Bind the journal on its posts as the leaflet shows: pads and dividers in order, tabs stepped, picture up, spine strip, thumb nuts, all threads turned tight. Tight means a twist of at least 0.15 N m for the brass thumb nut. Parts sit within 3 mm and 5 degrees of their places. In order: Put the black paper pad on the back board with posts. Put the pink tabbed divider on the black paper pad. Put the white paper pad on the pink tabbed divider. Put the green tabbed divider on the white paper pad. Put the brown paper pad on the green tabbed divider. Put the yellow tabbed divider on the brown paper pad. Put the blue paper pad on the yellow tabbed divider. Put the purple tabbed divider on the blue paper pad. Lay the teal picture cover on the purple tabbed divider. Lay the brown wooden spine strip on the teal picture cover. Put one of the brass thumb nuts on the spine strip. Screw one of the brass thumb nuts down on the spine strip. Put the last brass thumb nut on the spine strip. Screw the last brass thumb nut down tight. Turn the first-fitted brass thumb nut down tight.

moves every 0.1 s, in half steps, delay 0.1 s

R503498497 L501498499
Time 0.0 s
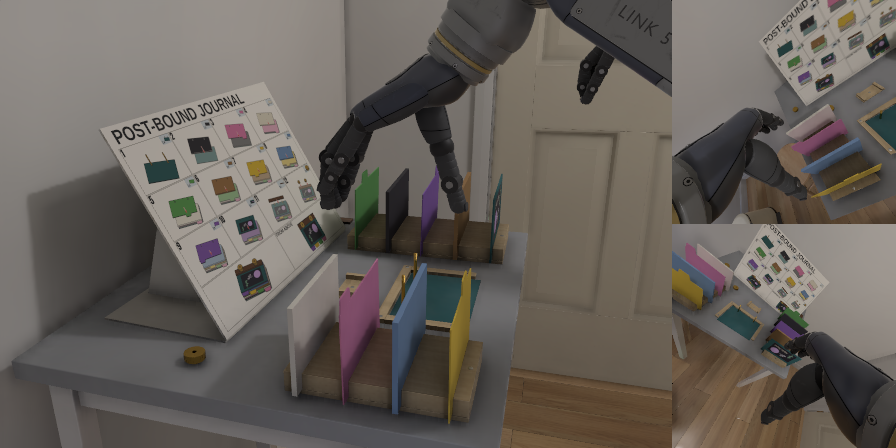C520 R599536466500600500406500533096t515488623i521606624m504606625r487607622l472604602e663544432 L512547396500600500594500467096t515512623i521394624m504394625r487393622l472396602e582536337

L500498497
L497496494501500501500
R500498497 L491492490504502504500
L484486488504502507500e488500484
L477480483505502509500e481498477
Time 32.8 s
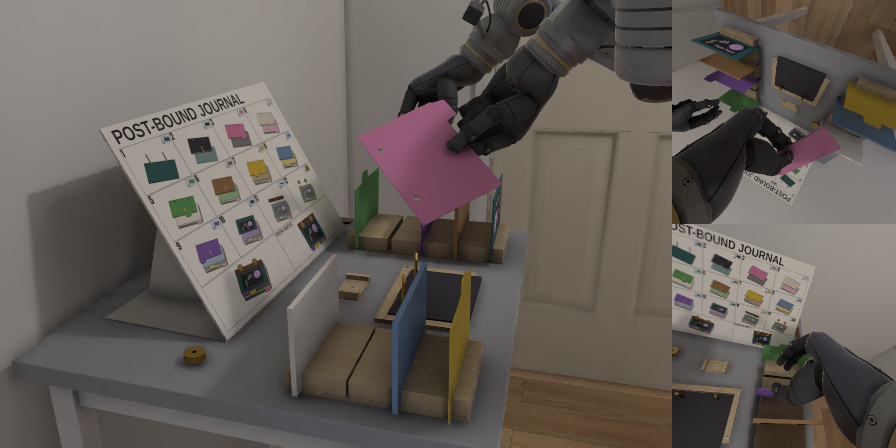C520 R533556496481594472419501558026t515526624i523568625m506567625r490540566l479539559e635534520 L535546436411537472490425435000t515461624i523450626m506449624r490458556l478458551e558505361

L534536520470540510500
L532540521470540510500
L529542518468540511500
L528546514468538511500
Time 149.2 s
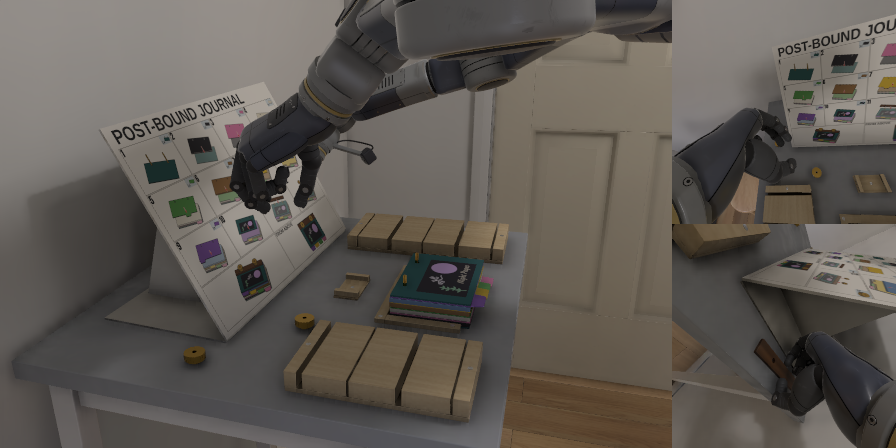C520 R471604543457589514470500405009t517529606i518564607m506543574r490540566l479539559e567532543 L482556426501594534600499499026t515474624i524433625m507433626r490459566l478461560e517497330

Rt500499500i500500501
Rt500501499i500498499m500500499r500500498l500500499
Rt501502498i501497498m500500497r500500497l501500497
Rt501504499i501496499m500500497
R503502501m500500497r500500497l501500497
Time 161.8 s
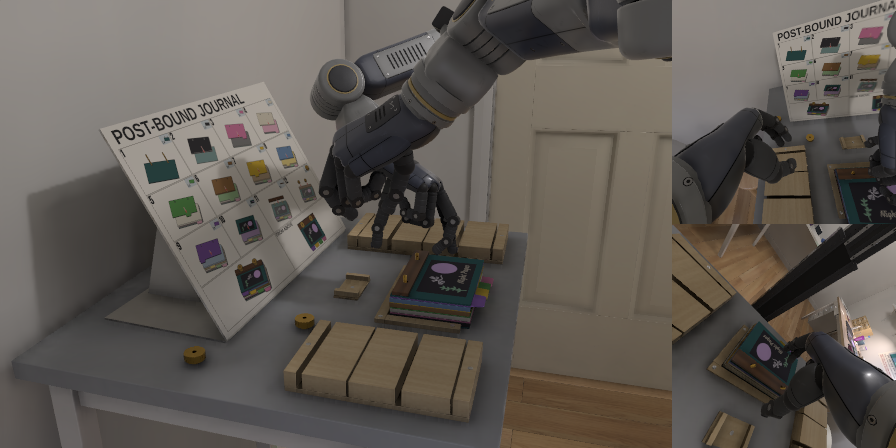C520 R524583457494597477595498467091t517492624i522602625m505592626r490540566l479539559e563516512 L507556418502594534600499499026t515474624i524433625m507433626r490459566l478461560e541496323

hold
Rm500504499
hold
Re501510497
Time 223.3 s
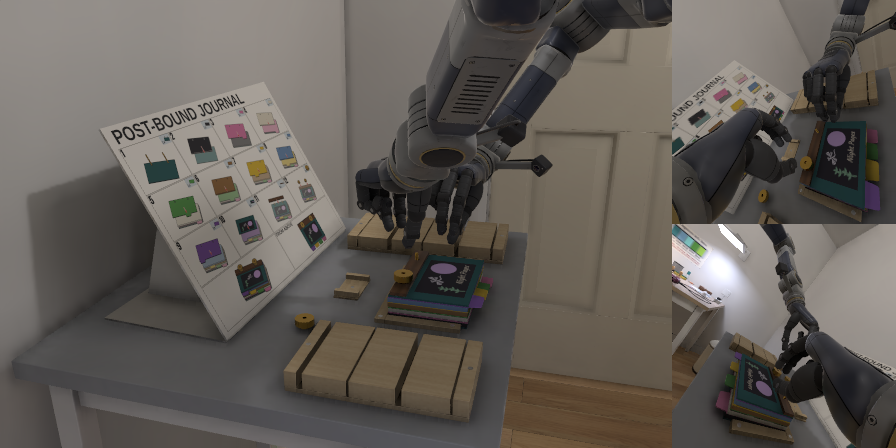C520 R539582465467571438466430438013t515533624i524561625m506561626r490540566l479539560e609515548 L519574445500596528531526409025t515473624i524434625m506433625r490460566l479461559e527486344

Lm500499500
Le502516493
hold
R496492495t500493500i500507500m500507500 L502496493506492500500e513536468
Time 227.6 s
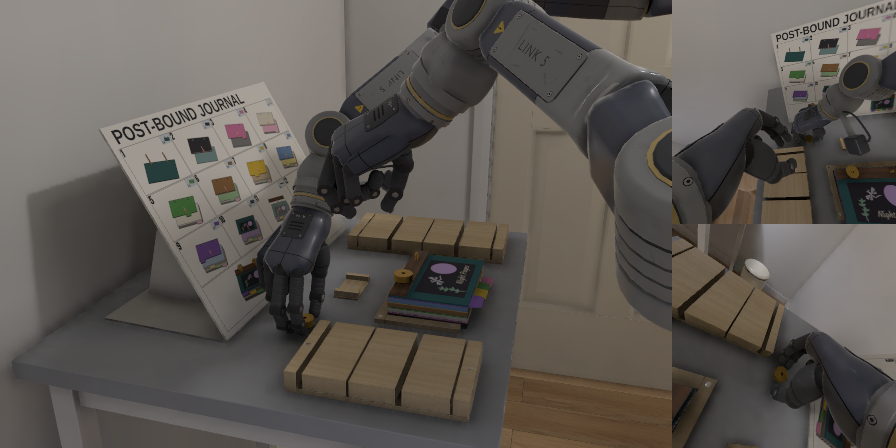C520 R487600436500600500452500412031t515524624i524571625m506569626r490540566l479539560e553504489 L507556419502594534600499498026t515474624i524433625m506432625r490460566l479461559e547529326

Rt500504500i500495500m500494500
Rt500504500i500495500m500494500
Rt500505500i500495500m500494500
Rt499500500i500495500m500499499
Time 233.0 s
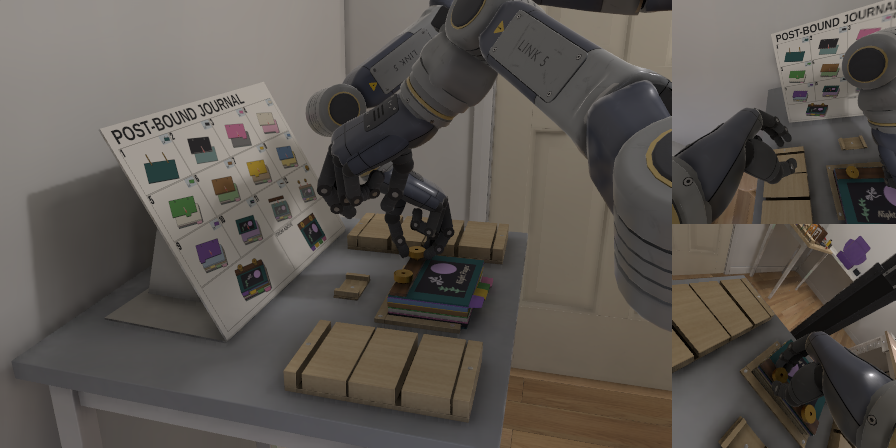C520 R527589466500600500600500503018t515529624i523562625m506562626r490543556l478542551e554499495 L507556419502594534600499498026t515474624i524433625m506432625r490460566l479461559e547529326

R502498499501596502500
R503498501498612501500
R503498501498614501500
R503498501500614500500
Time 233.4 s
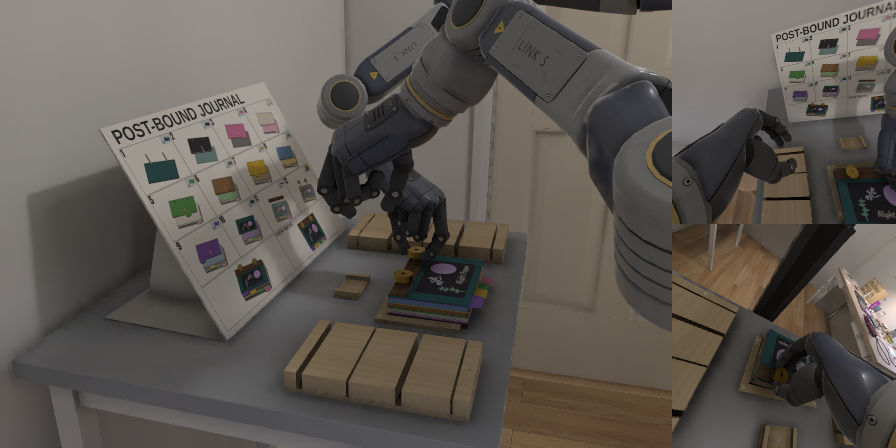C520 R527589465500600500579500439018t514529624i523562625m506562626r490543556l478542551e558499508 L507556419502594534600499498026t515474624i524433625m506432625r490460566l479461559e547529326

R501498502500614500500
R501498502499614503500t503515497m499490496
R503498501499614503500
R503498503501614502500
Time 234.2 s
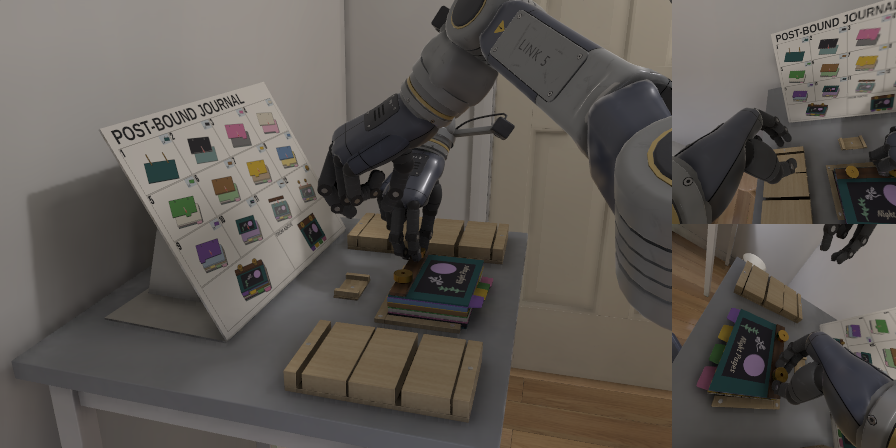C520 R526589465501600500436500423018t515529625i523562625m506562626r490543556l478542551e574480526 L507556419502594534600499498026t515474624i524433625m506432625r490460566l479461559e547529326

R503498501501552502500e478472459
R500498500501564502500e479490467
R501498502501584502500e478514478
R503498503502600499500e477538487
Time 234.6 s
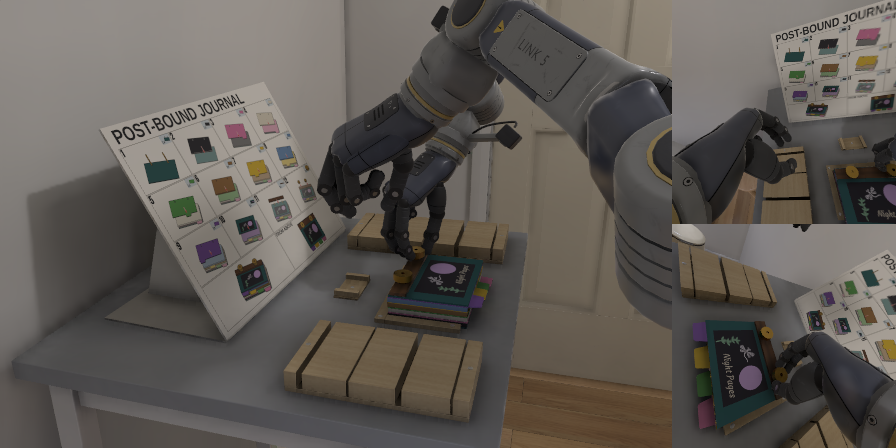C520 R526589465499600499408499462018t515529625i523562625m505561626r490543556l478542551e569474518 L507556419502594534600499498026t515474624i524433625m506432625r490460566l479461559e547529326

R505498503501606497500
R504500501502608499500e465570472
R503500501503610501500e469596477
R504498501500596500500
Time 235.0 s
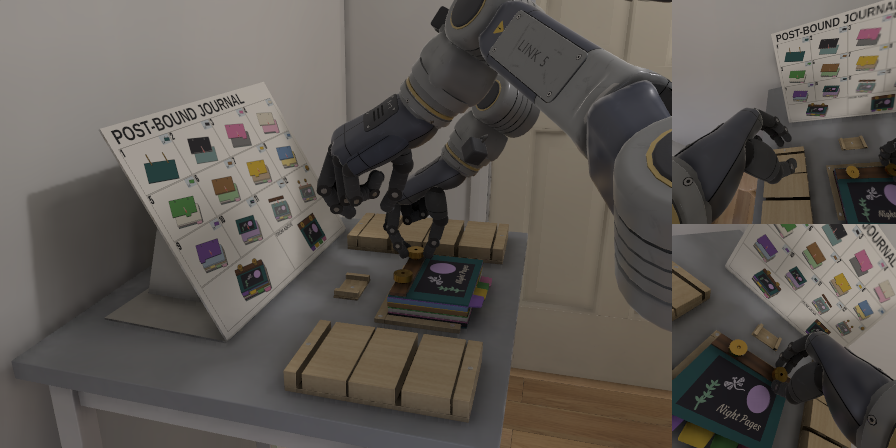C520 R526589466500600500409500541017t516530625i524563625m505561626r490543556l478542551e563485514 L507556419502594534600499498026t515474624i524433625m506432625r490460566l479461559e547529326

R505498503500552500500
R504500501
Rt500514495 L505498503
R504498501500500500500
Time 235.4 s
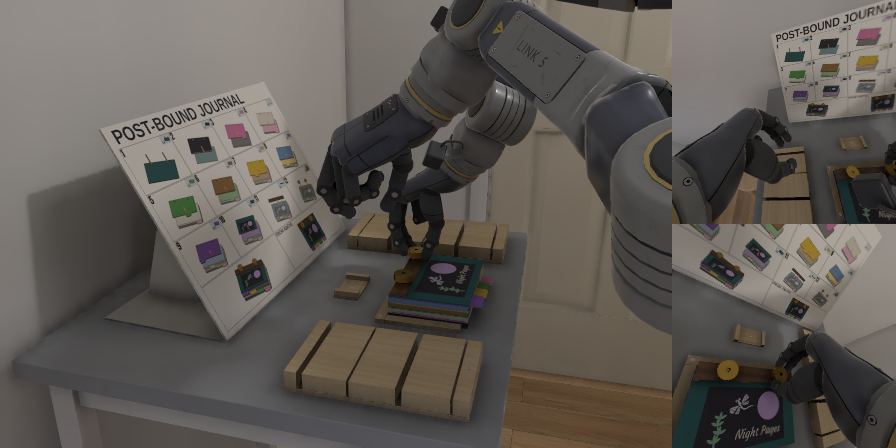C520 R527589466500600500427500569017t516530625i524563625m505561626r490543556l478542551e560495511 L507556419502594534600499498026t515474624i524433625m506432625r490460566l479461559e546529326

hold
hold
hold
R501498502500496500500t499508498i499496499m500494498
R501498502500484500500t500501500i500499500m500499500
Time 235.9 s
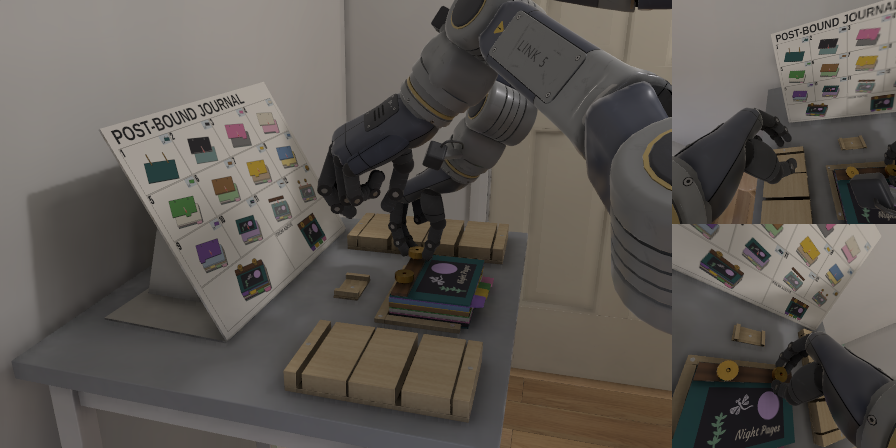C520 R527589466500600500428500569017t516530624i524563625m505561626r490543556l478542551e560495511 L507556419502594534600499498026t515474624i524433625m506432625r490460566l479461559e546530326

R501498502500446500500t500499500i500501500m500501500e518476530
R502500499498408501500t500498500i500503500m500503500
R502500499498390501500t500497500i500504500m500504500
R502500499498386501500t499496500i500505500m500507500r500499501l500499501e550450555
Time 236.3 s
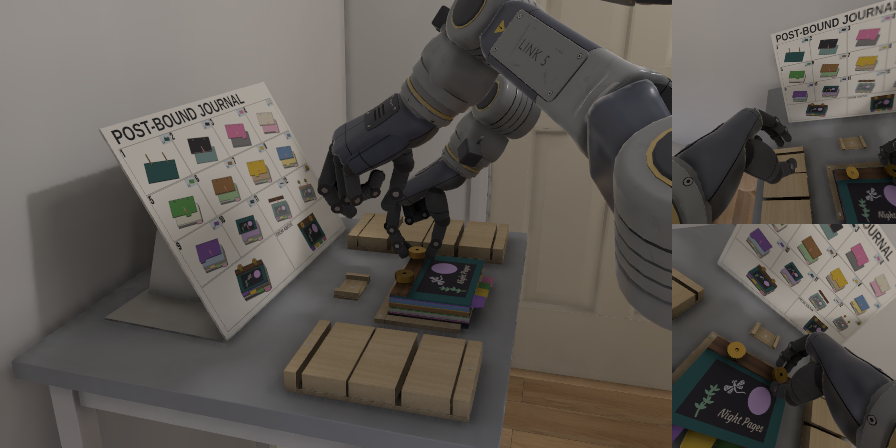C520 R527589466501600500404501527023t517527625i524565625m505564626r490543556l478542551e564491517 L507556419502594534600499498026t515474624i524433625m506432625r490460566l479461559e547529326

R502498499498386501500t499498500i500503500r500499502l500500503
R502498499498384501500r500498506l500499504
R503498501498384501500m501501500r500499504
R503496501498386501500r500499507l501497504
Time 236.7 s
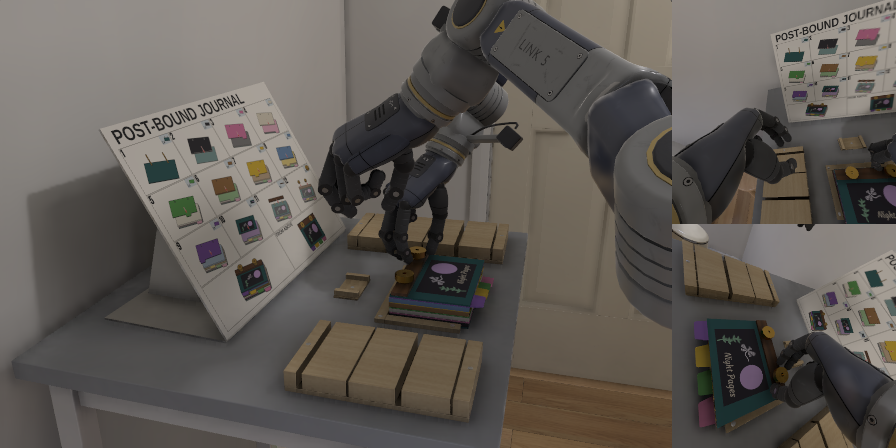C520 R527590465500600500418501443030t516524625i524569625m505570626r490541560l478541555e572480525 L507556419502594534600499498026t515474624i524433625m506432625r490460566l479461559e547529326

R502496499498386501500m501500499l501498503e483504480
R502498499498386501500r500499503l501499503e486546503
R505500503500386500500r500500501e485578511
R502500506502386499500t499500500e480598503
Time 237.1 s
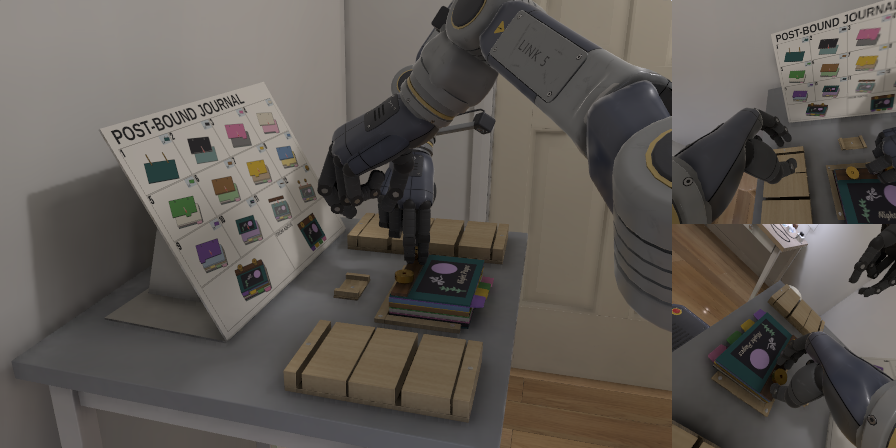C520 R527589465499600499490499400030t516524625i524569625m507570625r490540565l479539558e570480522 L507556419502594534600499498026t515474624i524433625m506432625r490460566l479461559e547529326

R500500506502386499500l500500501e465586470
R501502504502388499500t500505500i500496500m500496500
R501500497502388499500t500506500i500495500e449544418 Le498500501
R501498497502386499500t500506500i500495500m500496500
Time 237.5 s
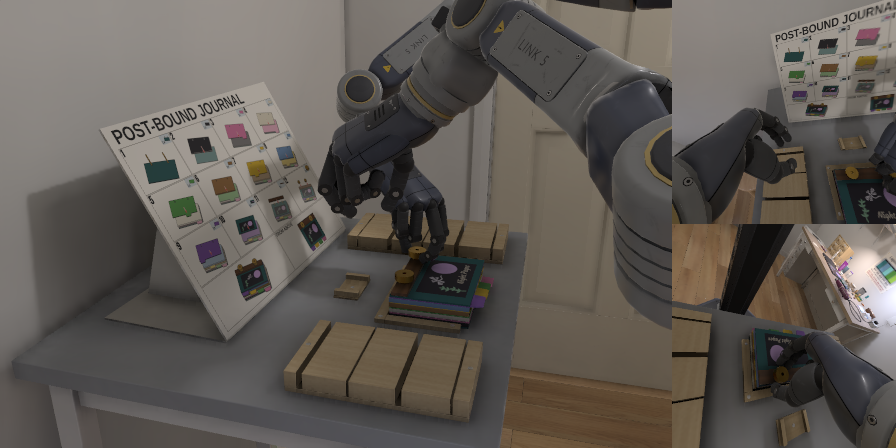C520 R527589466499600500569500428026t515527625i524567625m507568625r490540566l479539559e563496516 L507556420502594534600499498026t515474624i524433625m506432625r490460566l479461559e547529326

R502498499501386497500t500505500i500495500m500496500
R502498499501394497500t500500499i500499500m500496500
R502498499502436499500t500503499i500499500m499500500
R503498501502488499500t500509498i499496499m500499499r500500499l500500499
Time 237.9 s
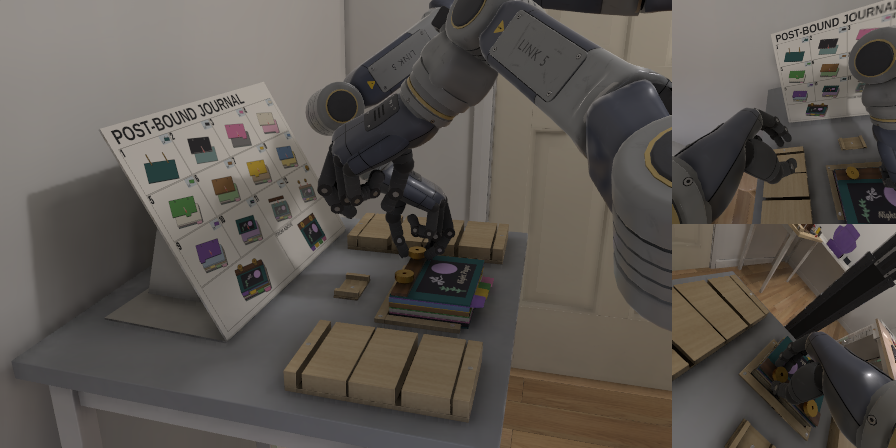C520 R527589465500600500600500498021t516528625i524564626m507564625r490540566l479539560e555500498 L507556419502594534600499498026t515474624i524433625m506432625r490460566l479461559e547529326

R503500501500546500500t500514496i499493498m500497498r500500497l501500497
R503500501501588502500t501516495i499492497m500494497
R504500501501608502500m500494498r500500497l501501497
R504498501498612501500r500500497
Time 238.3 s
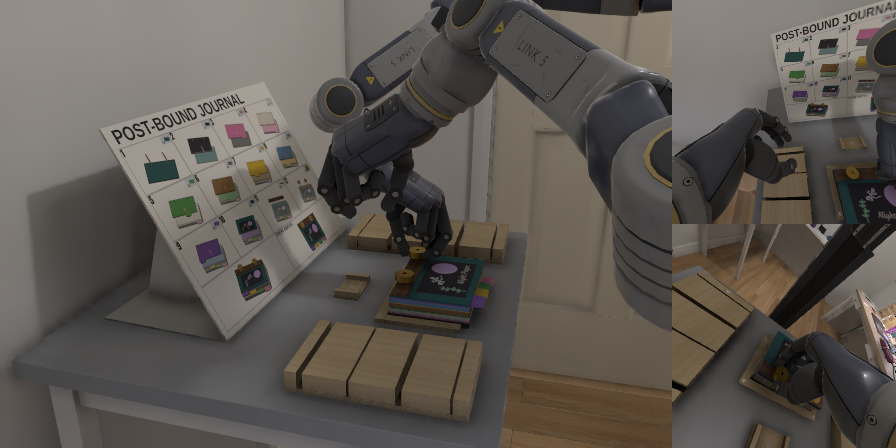C520 R526589466500600501590500457018t514531624i524563625m506564624r490540563l479539557e556501504 L507556419502594534600499498026t515474624i524433625m506432625r490460566l479461559e547529326

R504498501498614501500r500500497l500500498
R504498499500614500500r500500497l500500498e559474584 Le498498501
R504498499500614500500
R502498499499614503500t504515496m499494498r500501497l500501498
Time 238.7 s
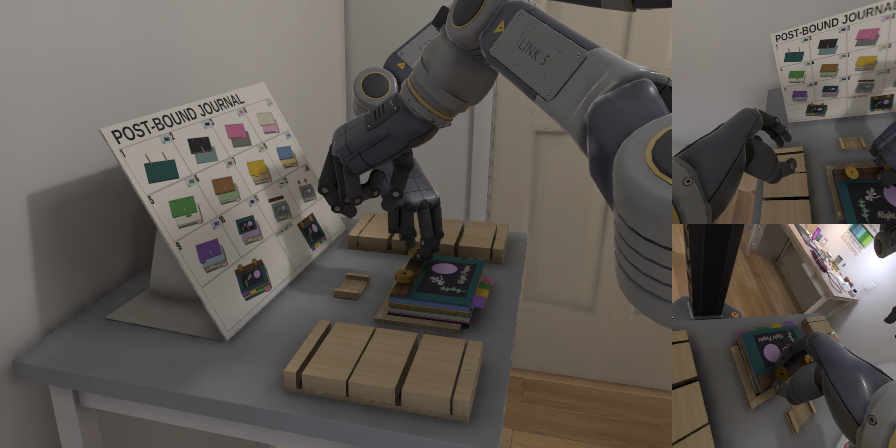C520 R527589466501600501525501403018t514531624i524563625m507564625r490540559l479540554e568497523 L507556419502594534600499498026t515474624i524433625m506432625r490460566l479461559e547529326

R502498499499612503500
R502498499501606502500
R502498499500580500500i498492498r499501499l500501499
R502498499501552502500
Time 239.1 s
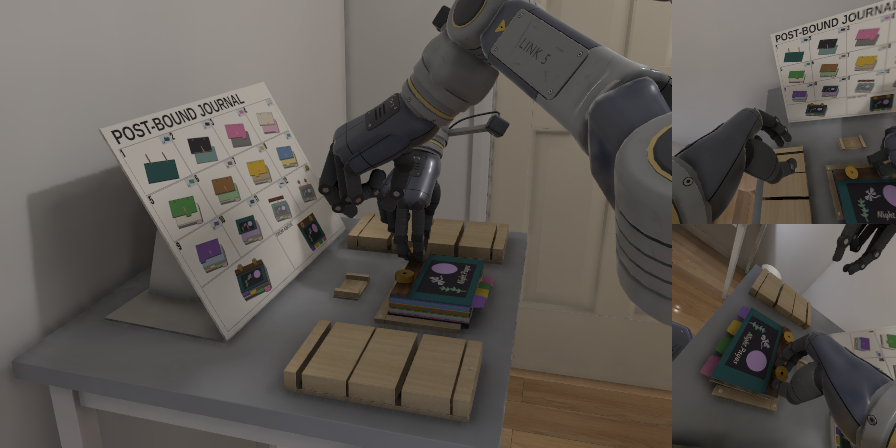C520 R527589466501600500447501415017t515531624i524563625m506564625r490541557l479540552e575484529 L507556420502594534600499498026t515474624i524433625m506432625r490460566l479461559e547529326

R502500499501540502500
R502498499501536502500r500501499l500501499
R499498498500536500500e484478470
R500498500500536500500
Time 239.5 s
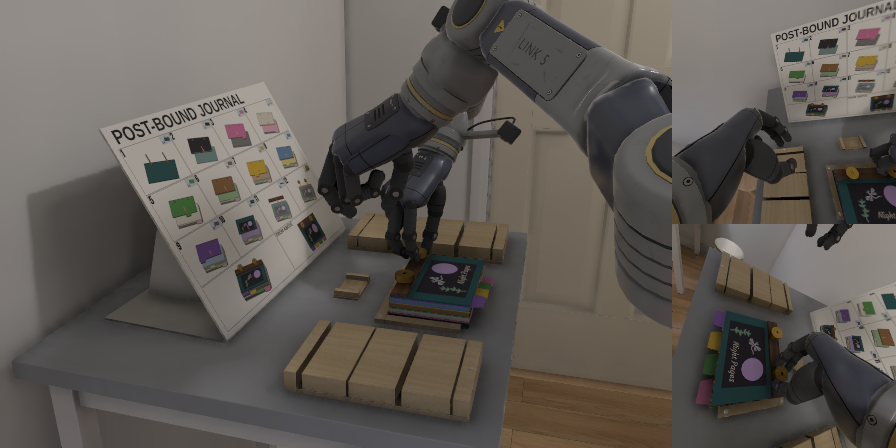C520 R527589466500600500423500436017t515531624i524563625m506564625r490542556l478542551e571475521 L507556419502594534600499498026t515474624i524433625m506432625r490460566l479461559e547529326

R502498499501552502500e483494474
R500498500501574502500e477504470
R502498499500590500500e479534488
R502500499502600499500e477566501
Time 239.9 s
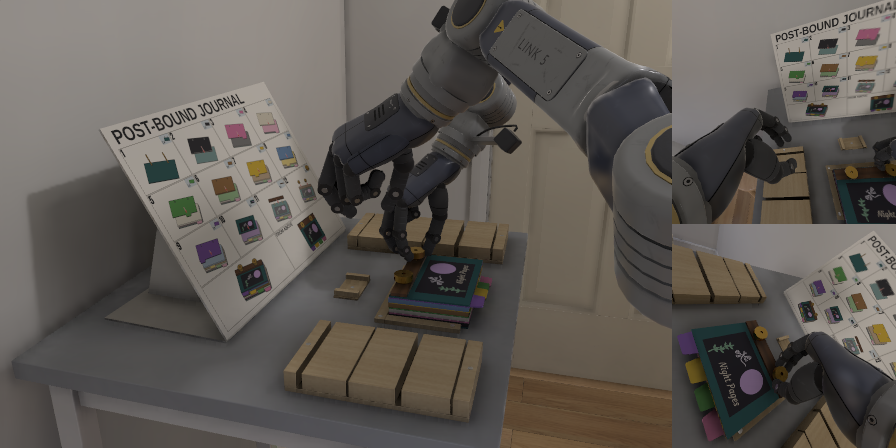C520 R526589465499600499403499478017t516531624i524563626m506564625r490542556l478542551e568474516 L507556419502594534600499498026t515474624i524433625m506432625r490460566l479461559e546529326

R504500501502606499500
R503500501500610500500e467582469
R502500499500602500500
R504498501502560499500
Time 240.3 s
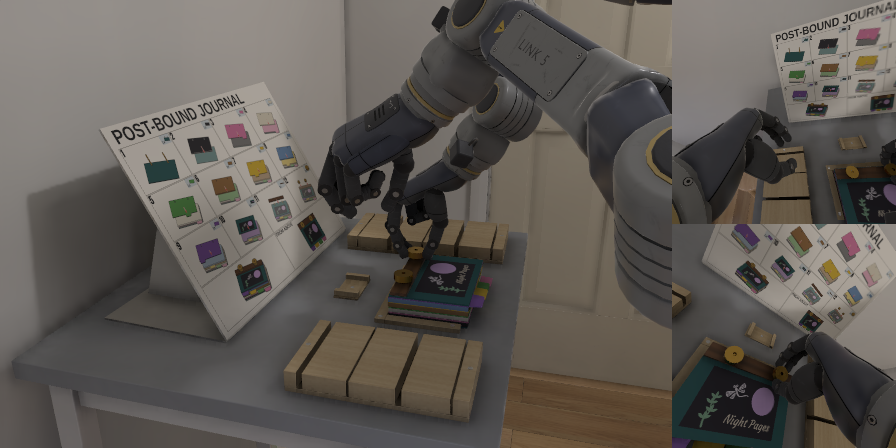C520 R527589465500600499417500555017t516531624i524563626m506564625r490542556l478542551e562490513 L507556419502594534600499498026t515474624i524433625m506432625r490460566l479461559e546529326

R504498501502520499500
Rt501514496i498490497r500501500
hold
Rt500510498i499493498m500496499
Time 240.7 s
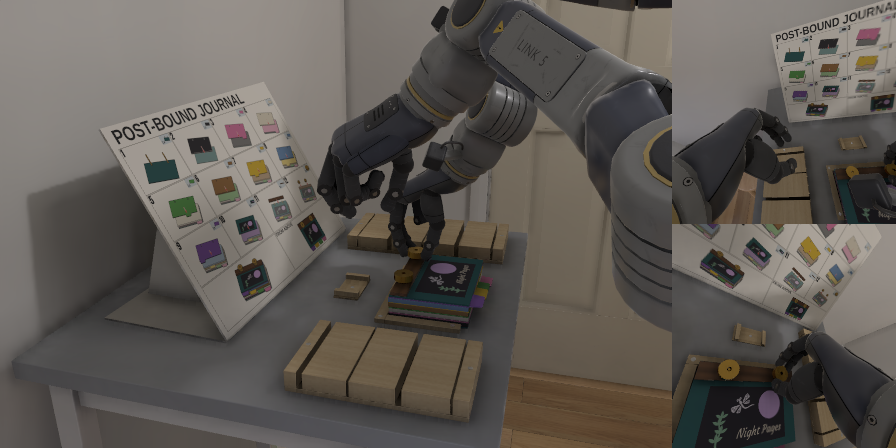C520 R527589465500600500428500569017t516531624i524564626m506564625r490543556l478542551e559495510 L507556419502594534600499498026t515474624i524433625m506432625r490460566l479461559e546529326

R503500501500496500500t500503500i500498500m500499500r500499500
R503500501500482500500t500499500i500501500m500501500
R501500502498442501500t500498500i500502500m500502500
R501500502498404501500t500497499i500503499m500503499e545476573
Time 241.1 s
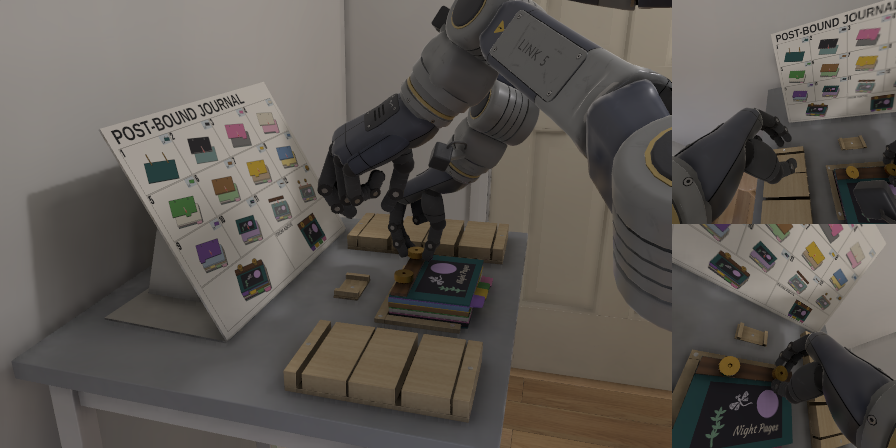C520 R527589465500600500420500560020t516530625i524565626m506565625r490542556l478542551e560494511 L507556419502594534600499498026t515474624i524433625m506432625r490460566l479461559e546529326

R501498504498388501500t500495500i500505500m500504500e561476583
R501498502498386501500t499496500i500504500r500499502l500499501
R503498501500388500500t499497500r500498506l501498505e540444531
R502496499499390503500r500499505l500498504
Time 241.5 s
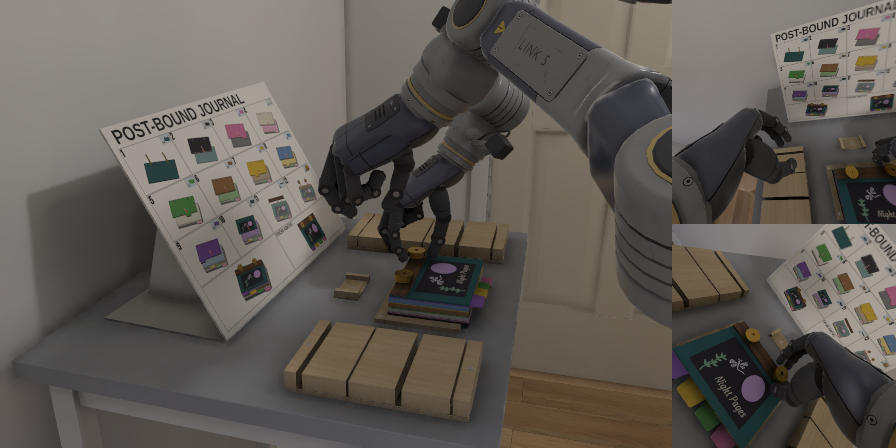C520 R527590466501600500402501482030t516525625i524570626m506569625r490541557l478541551e571488526 L507556420502594534600499498026t515474624i524433625m506432625r490460566l479461559e547529326

R502498499498390501500i499499500l501499505
R503498501498390501500r500500502l501499504
R500496500498390501500r500500502l501499504e478496472
R502496499497388499500r500500502l500500502e485538499
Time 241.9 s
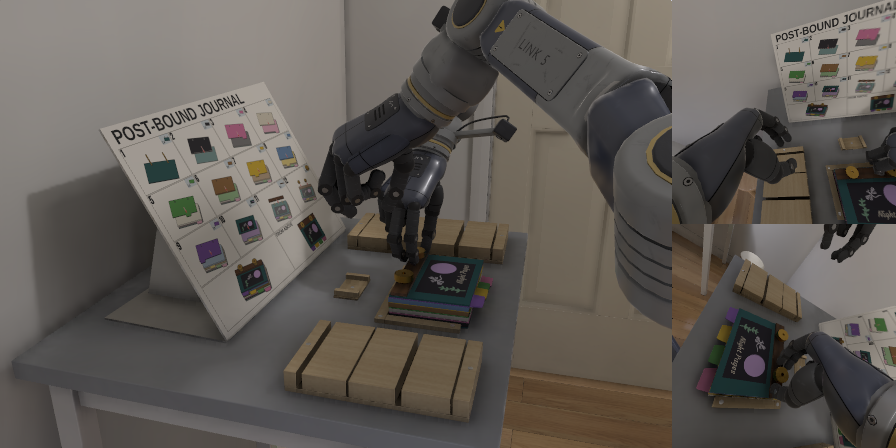C520 R527589465499600500447500415030t515524624i523569626m506569625r490541562l479539558e571476522 L507556419502594534600499498026t515474624i524433625m506432625r490460566l479461559e546529326

R505500503499386498500r500500502l500500501e484574509
R502500506502386499500r500500502e480594503
R500500506502386499500r500500502e470594478
R502502506502388499500t500504500i500496500m501497500
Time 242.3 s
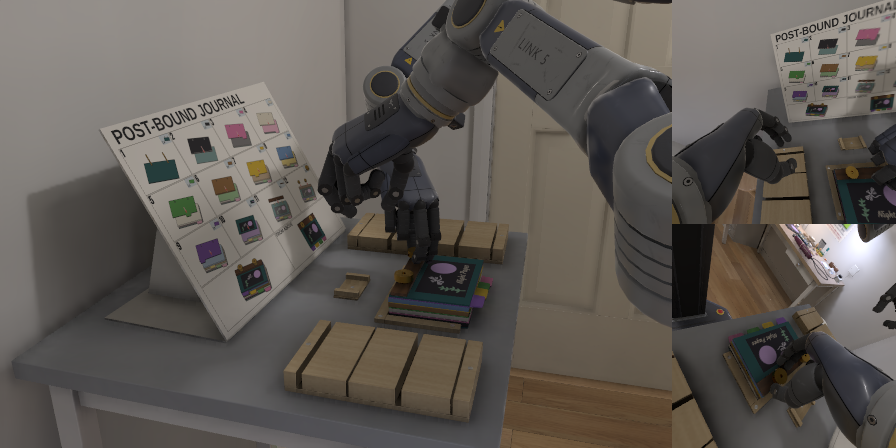C520 R527589465500600500531500405030t515524624i523569626m506569625r490540565l479539559e568489522 L507556420502594534600499498026t515474624i524433625m506432625r490460566l479461559e547529326

R503500501502388499500t500505500i500494500m501495500
R501498497500386500500t500505500i500494500m500495500e454536412 Le496500501
R501498497500386500500t500505500i500494500m500495500
R502498499502392499500t499500500i500499500m500495500
